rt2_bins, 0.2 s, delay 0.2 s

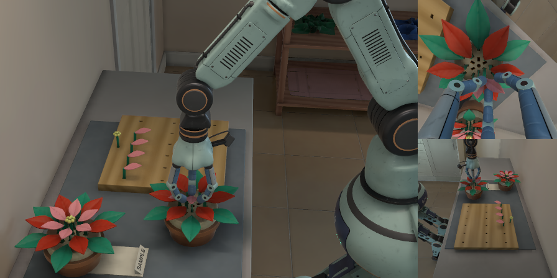R 407 83 145, 1 8 -100, -8 99 8, 20, tips 0 -10 146, 19 11 147, -18 13 146. Base. Camera 318 1021 976, 5 -81 -59, -100 -7 2

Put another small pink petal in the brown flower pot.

0 128 130 130 123 130 128 209 128 126 128 132 130 129 125 129 128 128 128 128
